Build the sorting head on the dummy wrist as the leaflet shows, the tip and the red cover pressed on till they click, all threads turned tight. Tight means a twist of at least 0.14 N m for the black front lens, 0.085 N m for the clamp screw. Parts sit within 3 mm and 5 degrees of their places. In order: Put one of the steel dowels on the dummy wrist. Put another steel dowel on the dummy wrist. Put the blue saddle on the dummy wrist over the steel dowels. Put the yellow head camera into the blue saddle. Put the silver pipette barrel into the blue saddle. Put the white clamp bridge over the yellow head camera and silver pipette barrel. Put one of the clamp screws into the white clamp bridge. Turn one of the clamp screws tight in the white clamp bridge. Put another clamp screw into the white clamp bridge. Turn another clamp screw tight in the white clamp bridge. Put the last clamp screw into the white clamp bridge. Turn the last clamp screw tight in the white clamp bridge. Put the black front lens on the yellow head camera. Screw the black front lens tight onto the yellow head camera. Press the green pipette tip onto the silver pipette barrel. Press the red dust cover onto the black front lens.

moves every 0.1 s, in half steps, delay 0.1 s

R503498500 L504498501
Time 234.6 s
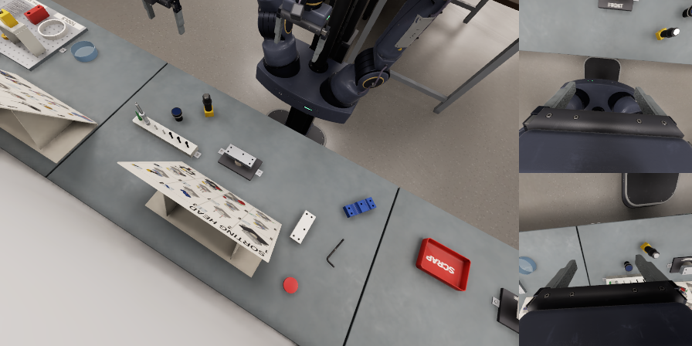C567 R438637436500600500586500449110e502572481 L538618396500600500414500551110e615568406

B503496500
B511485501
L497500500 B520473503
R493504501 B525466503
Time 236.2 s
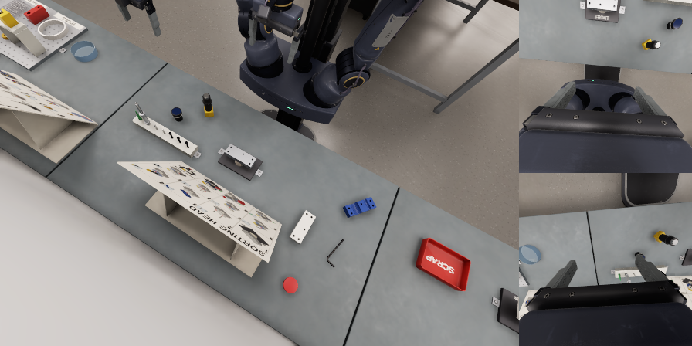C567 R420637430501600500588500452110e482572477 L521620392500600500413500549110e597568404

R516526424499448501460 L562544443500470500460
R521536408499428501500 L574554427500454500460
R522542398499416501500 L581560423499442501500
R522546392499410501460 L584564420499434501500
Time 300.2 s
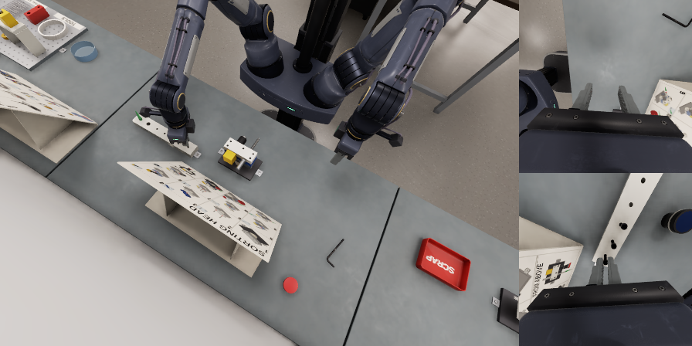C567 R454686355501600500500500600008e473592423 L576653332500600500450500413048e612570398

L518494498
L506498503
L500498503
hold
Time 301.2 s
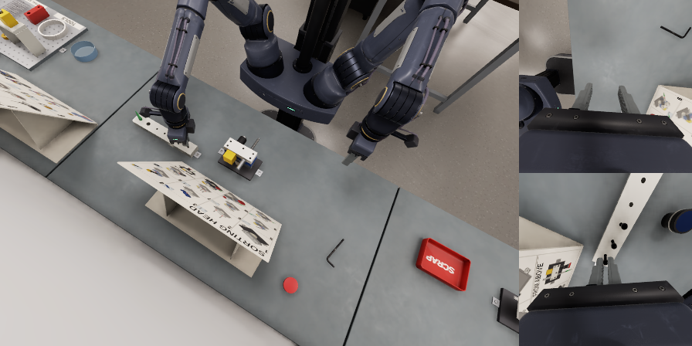C567 R454686355500600500500500600008e473592423 L582651331500600500450500413048e614570399

hold
R501498501
R501486501
R501468501
R501444501499498501500
R504428499500494500500
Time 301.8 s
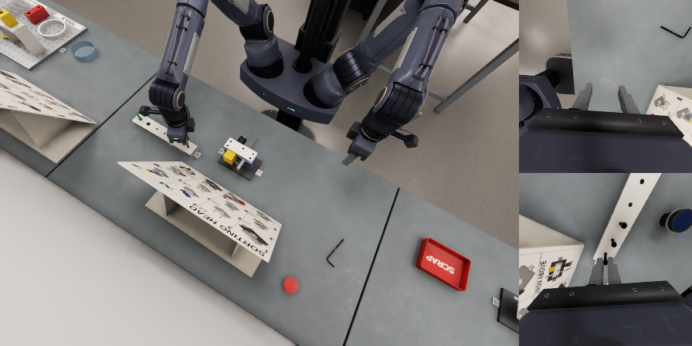C567 R454683355500600500500500600008e474591423 L582651331500600500450500413048e614570399

R518422479500476500500
R539426454500452500500
R565440440501428501500
R584452437501410501500
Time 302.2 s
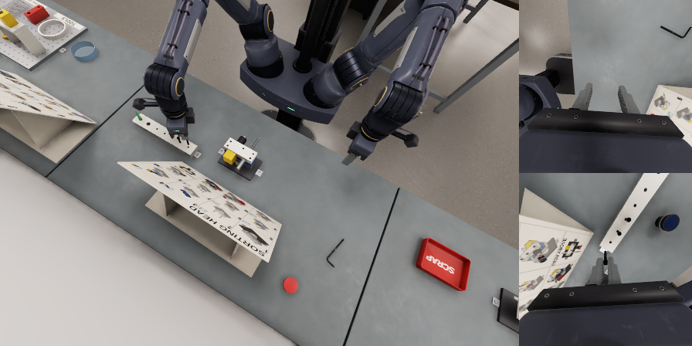C567 R458667350500600500482500598008e476589424 L582651331500600500450500413048e614570399

R599464448500402500500
R609468464499400499500
R617472478499400499500
R624476491500402500500
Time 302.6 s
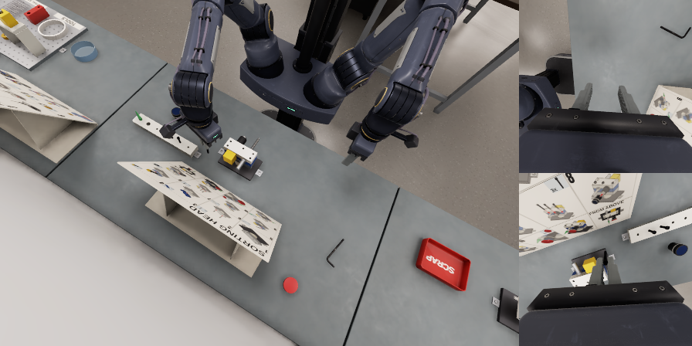C567 R478659339500600501422499563008e482592417 L582651331500600500450500413048e614570399

R623482506500410500500
R618490518499418499500
R588504519499440499500
R558516518501462499500e503502497
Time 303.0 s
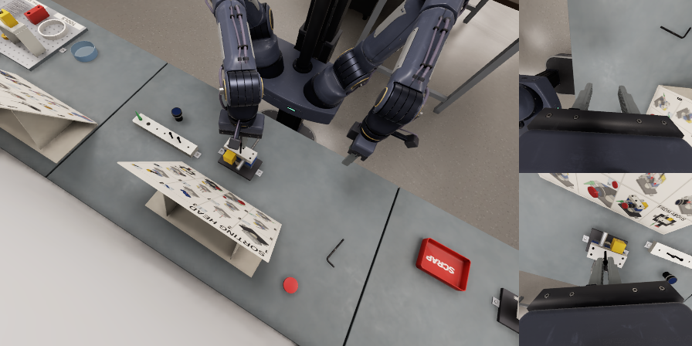C567 R507655339500600500400500494008e490590416 L582651331500600500450500413048e614570399

R527520510501482499500e491508494
R509518506
R500510503
R499504504
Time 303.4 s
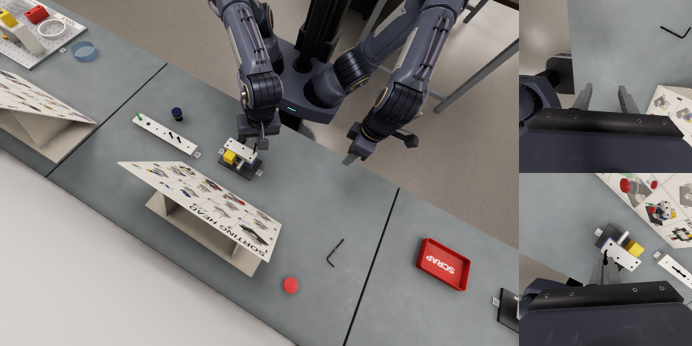C567 R512659341500600501402500482008e489591415 L582651331500600500450500413048e614570399

R500502503
hold
hold
hold
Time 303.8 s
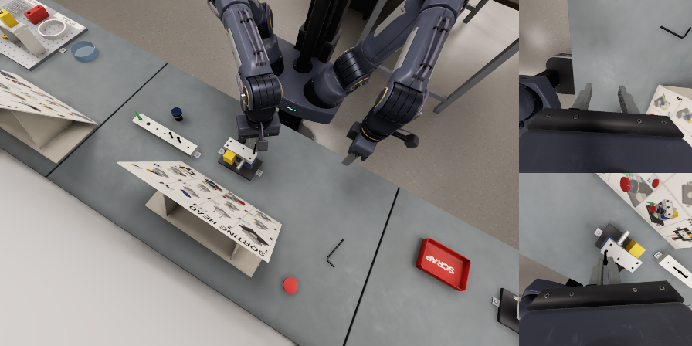C567 R512660341500600501402500483008e489591415 L582651331500600500450500413048e614570399

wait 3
R497500503
R496502504497500500500
R496506504
R496506504
R497508503
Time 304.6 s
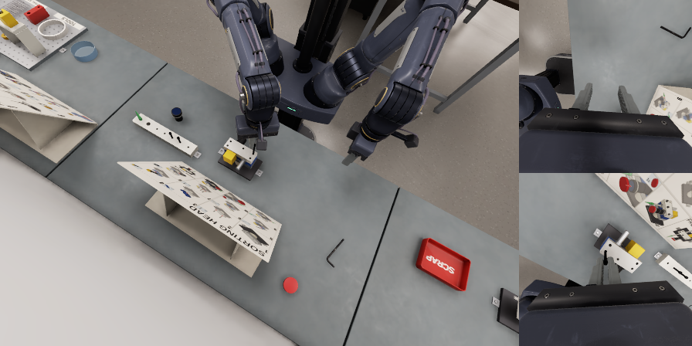C567 R512661341500600500402500483008e488591415 L582651331500600500450500413048e614570399

R500508503
R500508503
R500508503
R499510501
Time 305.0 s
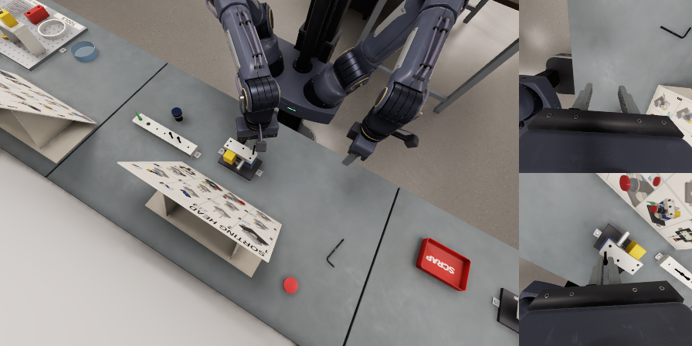C567 R512663341500600500402500483008e488591415 L582651331500600500450500413048e614570399

R499510501
R499510501
R500510503
R500510503
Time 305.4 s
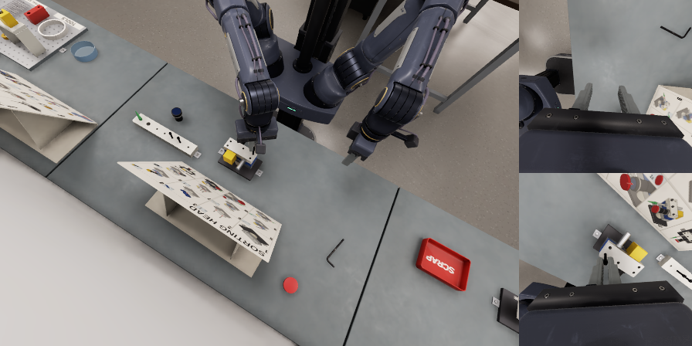C567 R512666341500600500402500483008e487592415 L582651331500600500450500413048e614570399

R500510503
R500510503
R500510503
R499510501
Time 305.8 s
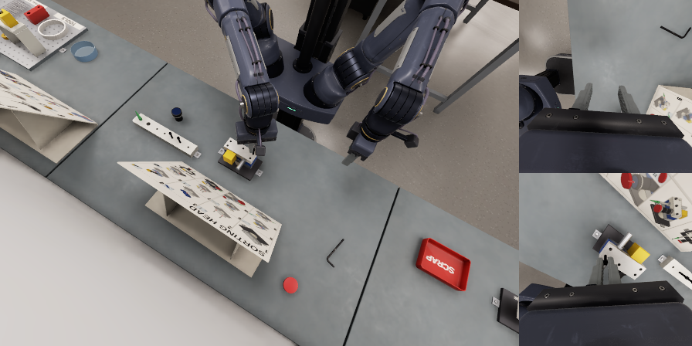C567 R512668341500600500402500483008e487592414 L582651331500600500450500413048e614570399

R499510501
R500510503
R500510503
R500510503
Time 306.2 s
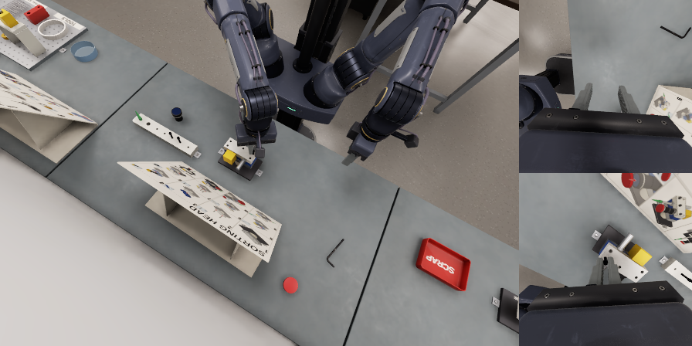C567 R512670341500600500402500483008e487593414 L582651331500600500450500413048e614570399

R500508503
R500508503
R500510503
R499508501
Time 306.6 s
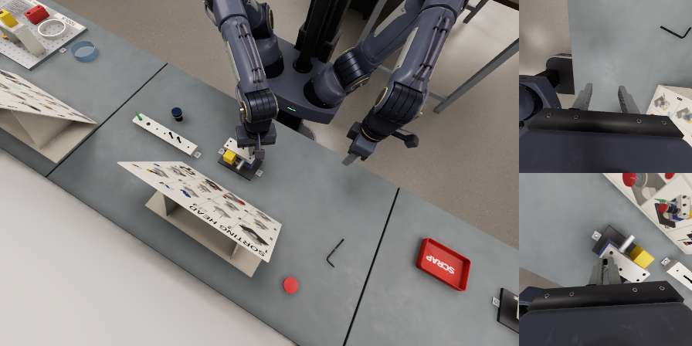C567 R512673341500600500402500483008e487593413 L582651331500600500450500413048e614570399

hold
R499498501
hold
hold
